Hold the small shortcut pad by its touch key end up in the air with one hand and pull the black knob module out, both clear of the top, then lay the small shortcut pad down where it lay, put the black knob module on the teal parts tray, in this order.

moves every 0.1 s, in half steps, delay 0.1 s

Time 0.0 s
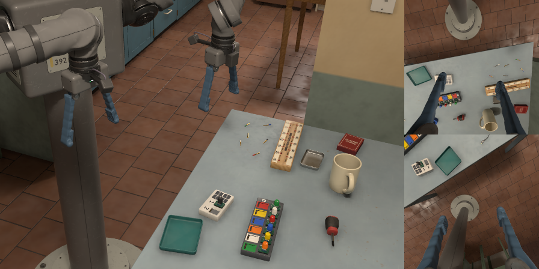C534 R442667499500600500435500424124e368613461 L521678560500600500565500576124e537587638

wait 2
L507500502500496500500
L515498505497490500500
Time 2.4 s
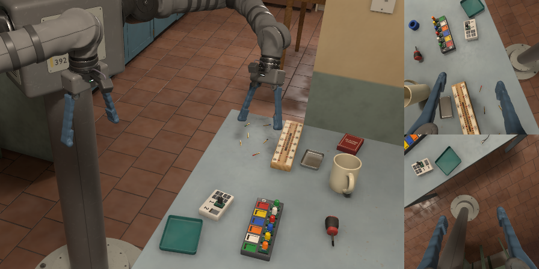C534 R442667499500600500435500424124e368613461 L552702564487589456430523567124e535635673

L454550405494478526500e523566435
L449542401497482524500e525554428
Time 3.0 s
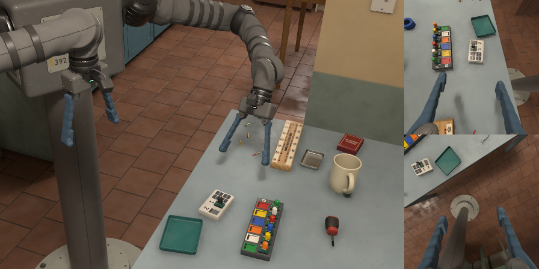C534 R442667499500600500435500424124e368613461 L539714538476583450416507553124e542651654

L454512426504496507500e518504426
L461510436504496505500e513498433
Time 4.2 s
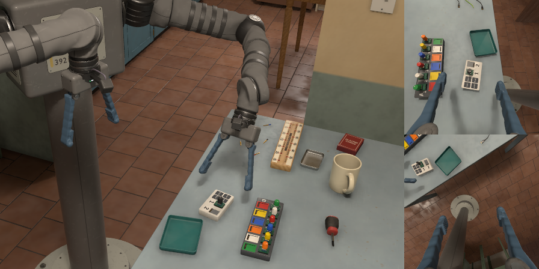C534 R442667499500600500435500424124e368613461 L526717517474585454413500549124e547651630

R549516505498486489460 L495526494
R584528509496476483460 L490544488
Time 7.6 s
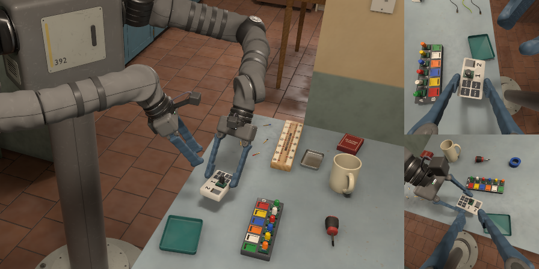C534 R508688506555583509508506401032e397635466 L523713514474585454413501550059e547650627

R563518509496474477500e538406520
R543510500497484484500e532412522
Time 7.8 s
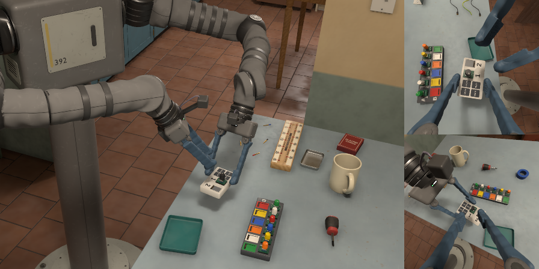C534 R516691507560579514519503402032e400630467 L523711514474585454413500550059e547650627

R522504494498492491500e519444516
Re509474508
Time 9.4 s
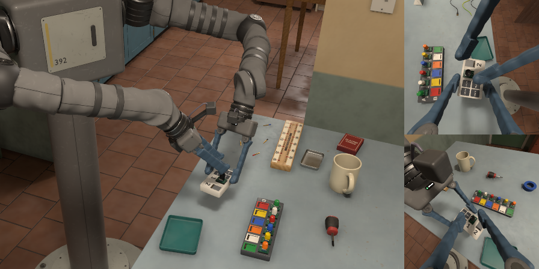C534 R523695508564574518527500404032e406621471 L523710514474585454413500550059e547649627

R512540505
R508526503
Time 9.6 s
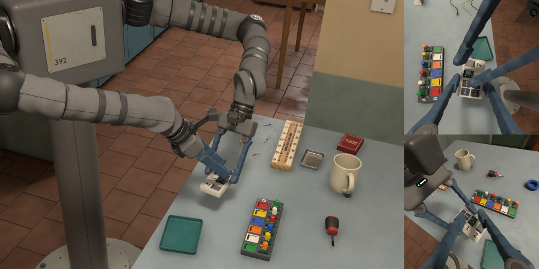C534 R525700508565574518527500404032e408624472 L523710514474585454413500550059e547649627

R504518502
R503508500500500500500
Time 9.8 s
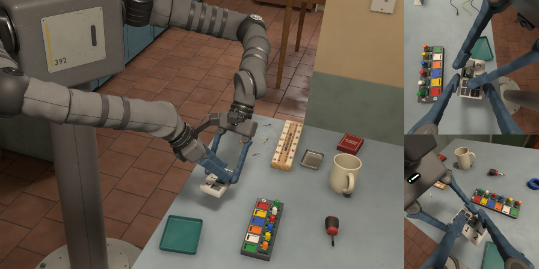C534 R526703509565574518527500404032e409626472 L523710514474585454413500550059e547649627

hold
hold
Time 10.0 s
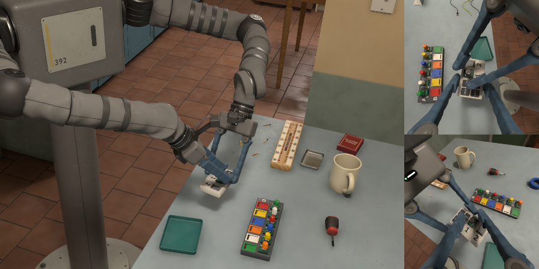C534 R526704509565574518527500404032e409626472 L523710514474585454413500550059e547649627

R500500500500500500468
hold
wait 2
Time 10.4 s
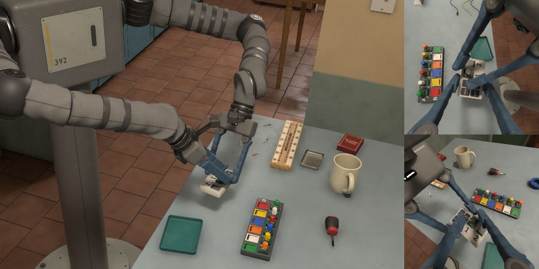C534 R526704509565574518527500404032e409627472 L523710514474585454413500550059e547649627

hold
hold
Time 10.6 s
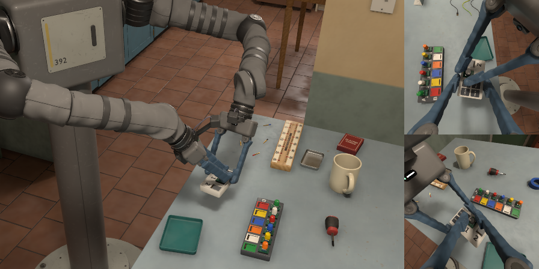C534 R526704509565574518527500404013e409627472 L523710514474585454413500550059e547649627

hold
hold
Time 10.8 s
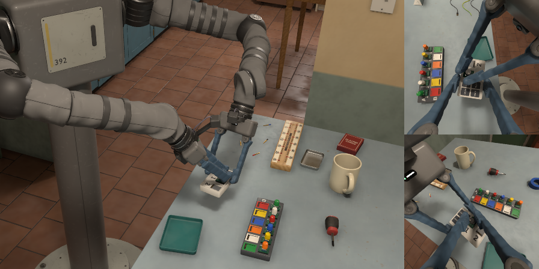C534 R526704509565574518527500404012e409627472 L523710514474585454413500550059e547649627

R500494500
R500488500
R500480500
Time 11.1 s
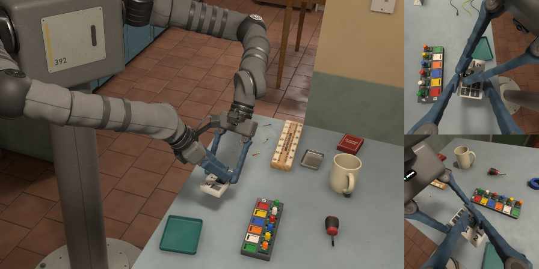C534 R526703509565574518527500404012e409627472 L523710514474585454413500550059e547649627

R500472500
R500464500
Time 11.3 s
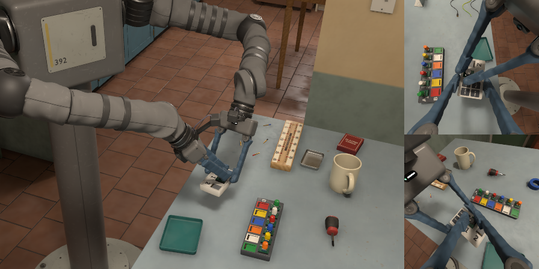C534 R526702509565574518527500404012e409626472 L523709514474584453413501550059e547649627

R499466498e498468501
R498480501
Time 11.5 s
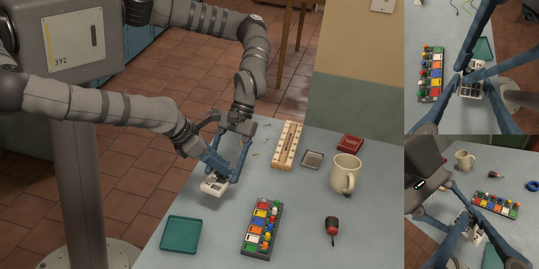C534 R526698509565574518527500404012e409624472 L523710514474585454413500550059e547649627

hold
hold
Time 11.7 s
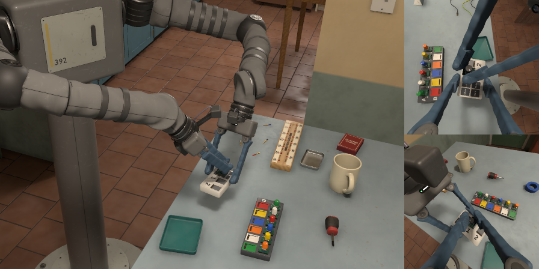C534 R526697509565574518527500404012e409621472 L523710514474585454413500550059e547649627

hold
R487504485503506503500 L500518500
R471508470505512506500 L500540500
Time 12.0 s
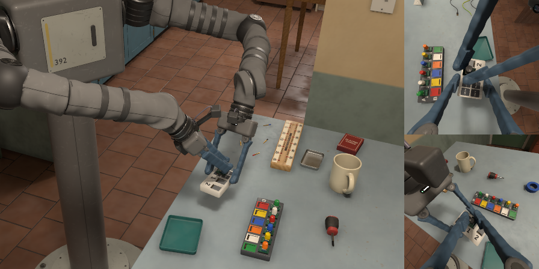C534 R526697509565574518527500404012e409621473 L523710514474585454413500550059e547649627

R446516444508522509500 L499572498
R429524427512530514500 L499588498
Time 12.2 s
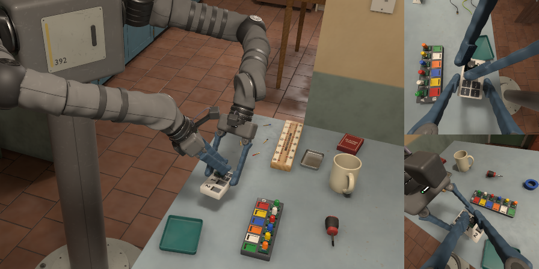C534 R524697507564575517524502403012e407621472 L523713514474585454413500550059e547651627

R419540419513534515500 L497586500
R421556421513532515500 L500570500
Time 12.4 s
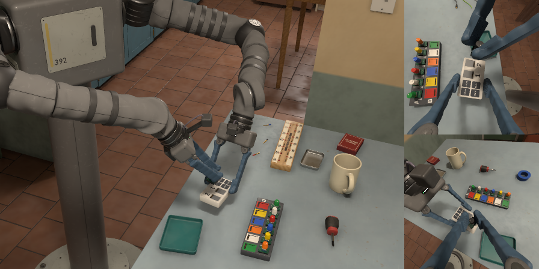C534 R518699500563576514515506401012e402620469 L523721514474585454413500550059e546654626

R427572428510530515500 L501546502
R435580434509526513500 L500528500
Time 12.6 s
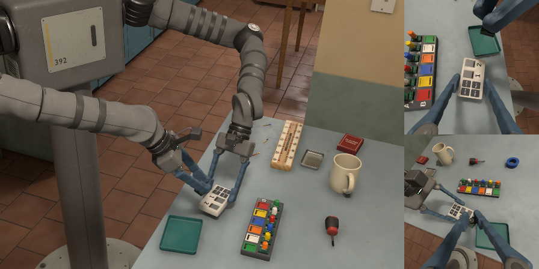C534 R510704493561579511504511401012e396621466 L523728514474585454413500550059e545657625

R448570450508522512500
R463552463507516508500 L500506500
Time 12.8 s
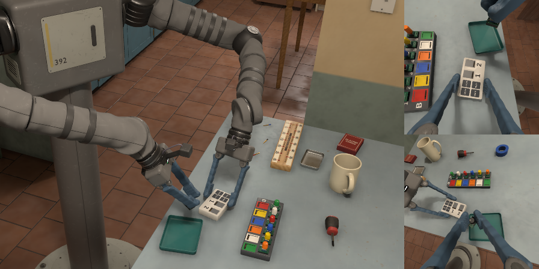C534 R504711487558581508495514401012e392624464 L523731514474585454413500550059e545659625

R480528480 L500502500
R492514491500504503500 L500502500502500499523
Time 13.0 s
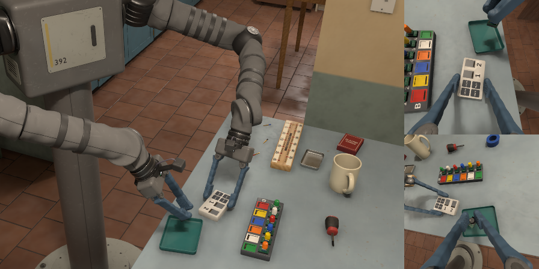C534 R500716483556582507489516402012e390626464 L523731514474585454413501550059e545659625

hold
hold
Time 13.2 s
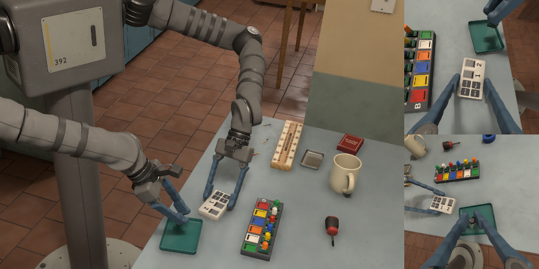C534 R499718482556583507487516402012e389627463 L523731514474585454413501550059e545659625

hold
hold
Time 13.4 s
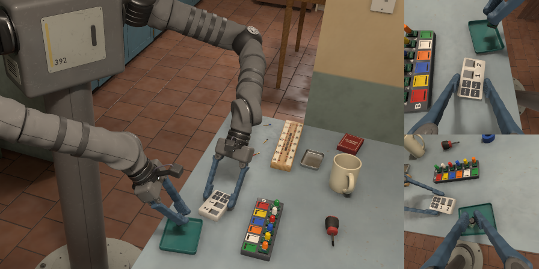C534 R499718482555583506487516402012e390627463 L523732514474585454413501550061e545659625

hold
hold
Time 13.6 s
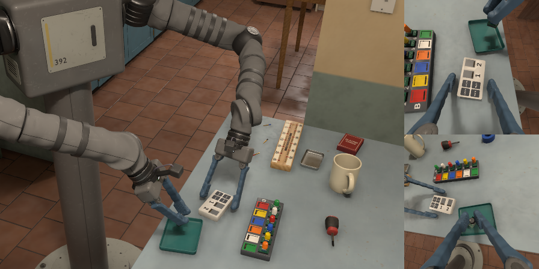C534 R499718482555583506487516402012e390627463 L523732514474585454413501550082e545659625

hold
R500508500 L501492502
R500518500 L502480506
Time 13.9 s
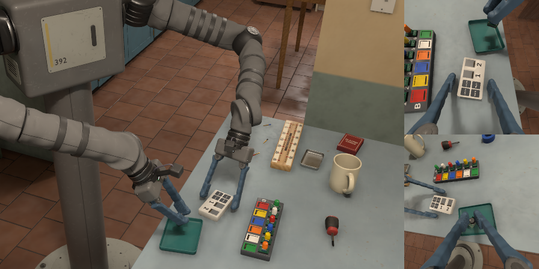C534 R499718482555583506487516402012e390627463 L523732514474585454413501550082e545659625

R500534500 L508458512
R500542500 L510440518
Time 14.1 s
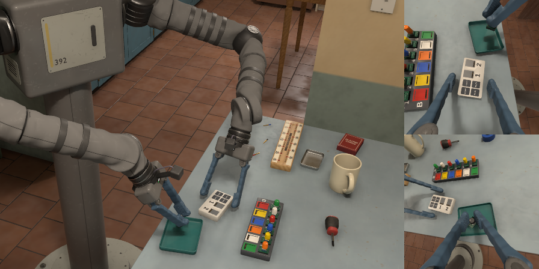C534 R499720482555583506487516402012e390628463 L523730514475585454413501550082e545658625

R498542501 L515424527
R500532500 L518420532
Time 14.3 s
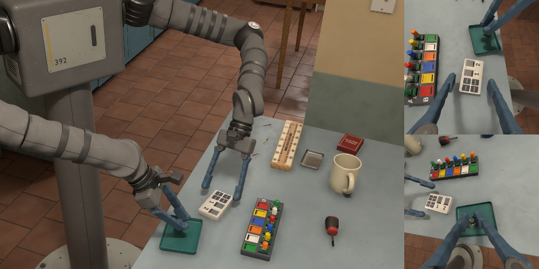C534 R499724482555583506487516402012e391630464 L524724516475585454413501550082e546656627

R500520500 L516430531
R500512500500500500526 L511448522
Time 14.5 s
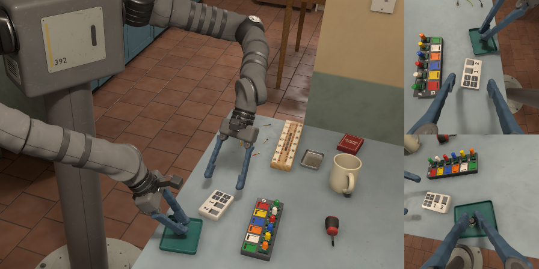C534 R499727482555583506487516402012e391632464 L526716519475585454413501550082e547652631

L506472510
hold
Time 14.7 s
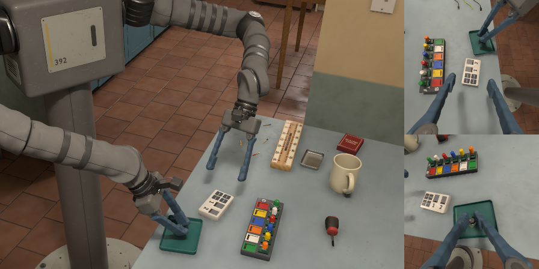C534 R499728482555583506487516402012e391633464 L527712521475585454413501550082e547649633

L500498500
hold
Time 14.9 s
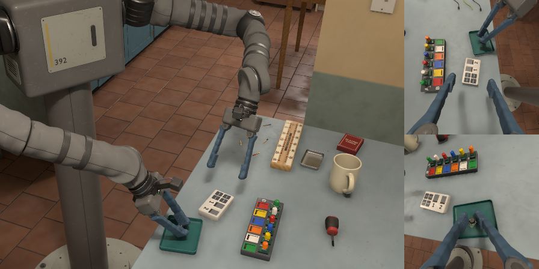C534 R499728482555583506487516402028e391633464 L527711521475585454413501550082e547649634

hold
hold
L500500500
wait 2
R500492500
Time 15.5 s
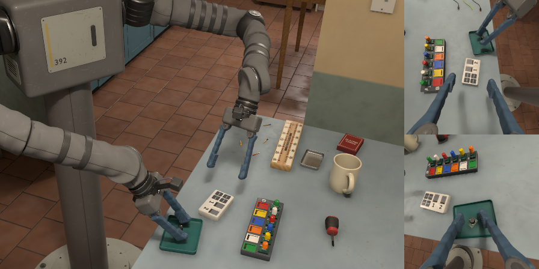C534 R499728482555583506487516402038e391633464 L527711521474585454413501550082e547649634

R497480500
R490460498
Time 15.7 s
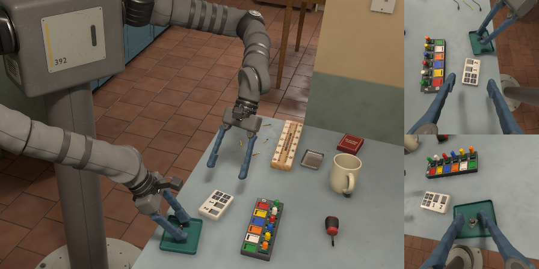C534 R499727482555583506487516402038e391633464 L527711521474585454413501550082e547649634

R482442497
R472424498
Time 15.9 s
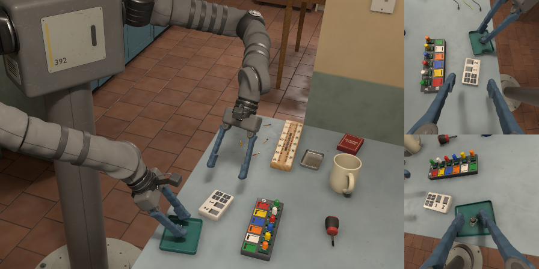C534 R498723482555583506487516402038e390631463 L527711521474585454413501550082e547649634

R468416496
R468426496
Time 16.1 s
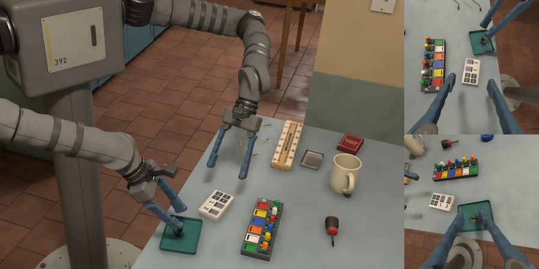C534 R496716481555583506487516402038e387627463 L527711521474585454413501550082e547649634

R475446498
R486472499
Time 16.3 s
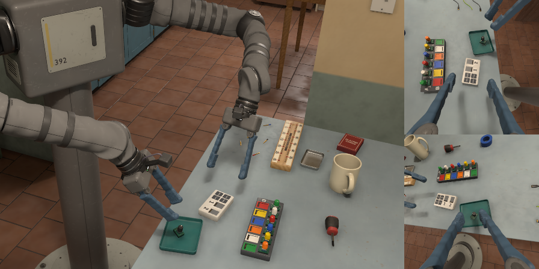C534 R493709481556583506487516402038e383622462 L527711521474585454413501550082e547649634

R494488500
hold
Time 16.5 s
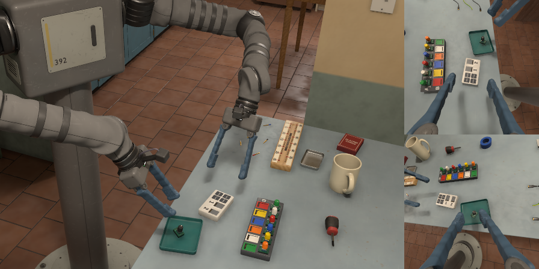C534 R492707481555583506487516402038e381620462 L527711521474585454413501550082e547649634

hold
hold
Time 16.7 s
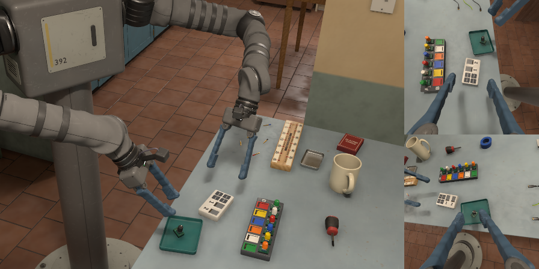C534 R491707481555583506487516402038e380619462 L527711521474585454413501550082e547649634

hold
hold
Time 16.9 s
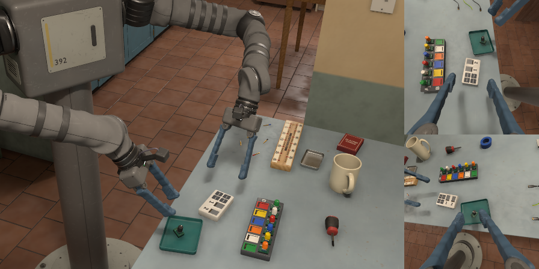C534 R491707481555583506487516402038e380619462 L527711521474585454413501550082e547649634

hold
hold
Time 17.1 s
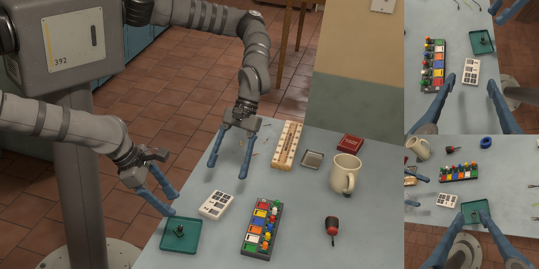C534 R491707481555583506487516402038e380619462 L527711521474585454413501550082e547649634

hold
hold
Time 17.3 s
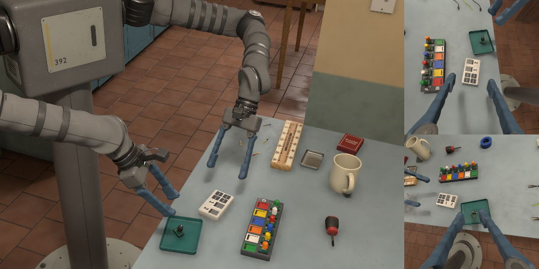C534 R491707481555583506487516402038e380619462 L527711521474585454413501550082e547649634

done
